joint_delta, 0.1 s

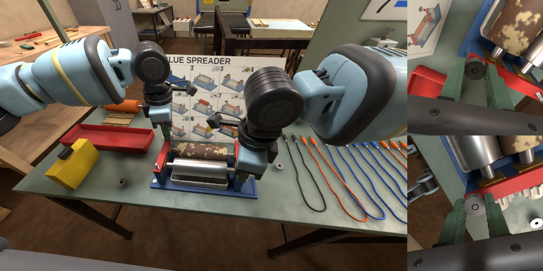R joints 134 27 -96 118 102 -85 10, 402 -69 105, 1 0 -100, 98 -17 1, 25. L joints 126 34 -89 99 96 -94 -10, 515 151 106, -1 1 -100, -97 -26 1, 27. Torso joints 375. Base. Head 6 46. Camera 206 8 428, 69 7 -72, 10 -100 0

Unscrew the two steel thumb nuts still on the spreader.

R486498514500491485225475 L508501488502503510779473
